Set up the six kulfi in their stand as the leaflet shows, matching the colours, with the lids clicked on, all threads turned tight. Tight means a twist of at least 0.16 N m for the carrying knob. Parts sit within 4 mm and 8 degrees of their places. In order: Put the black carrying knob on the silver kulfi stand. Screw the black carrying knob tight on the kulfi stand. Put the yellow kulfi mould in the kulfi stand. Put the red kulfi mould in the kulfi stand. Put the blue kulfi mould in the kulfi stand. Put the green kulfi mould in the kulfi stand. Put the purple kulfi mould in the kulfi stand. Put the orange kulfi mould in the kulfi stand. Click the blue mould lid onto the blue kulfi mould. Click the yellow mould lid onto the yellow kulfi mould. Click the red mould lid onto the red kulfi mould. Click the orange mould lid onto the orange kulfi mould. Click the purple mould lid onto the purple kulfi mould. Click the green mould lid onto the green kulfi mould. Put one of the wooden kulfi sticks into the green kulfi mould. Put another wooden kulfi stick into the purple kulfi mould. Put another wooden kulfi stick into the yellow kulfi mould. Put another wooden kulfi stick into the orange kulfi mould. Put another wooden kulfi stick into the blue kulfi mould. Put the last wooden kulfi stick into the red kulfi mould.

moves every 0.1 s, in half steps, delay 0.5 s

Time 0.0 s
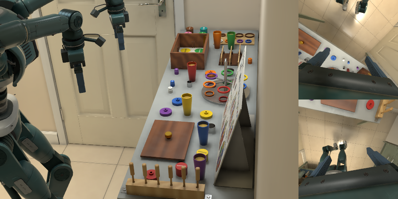C531 R430681581501600500520500402110e385616522 L456688670501600500480500598110e408641728

hold
B503501499
B509503497
B519506495
B529508492
B538511489
B545513487
B552515485
B558517484
B562518482
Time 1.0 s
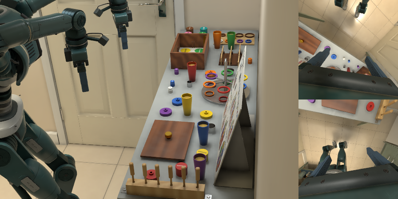C531 R433681583501600500519500402110e387616524 L460688671501600500481500598110e412641729

B565519481
B567519481
B567519481
B566519481
B563518482
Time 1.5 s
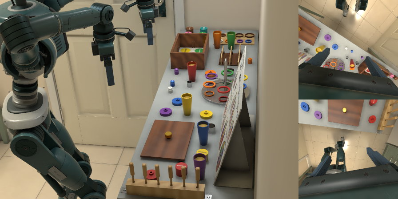C531 R456681591501600500513500401110e405616533 L487688677501600500486500599110e440641737

B559517483
B553515485
B547514487
B539512489
B531509491
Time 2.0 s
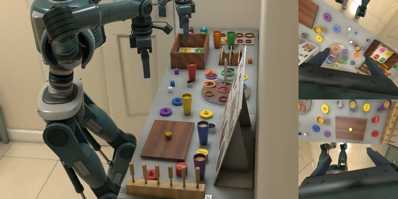C531 R486681599501600500506500400110e430616546 L523688683501600500493500600110e480641746

B522506493
B513504496
hold
hold
hold
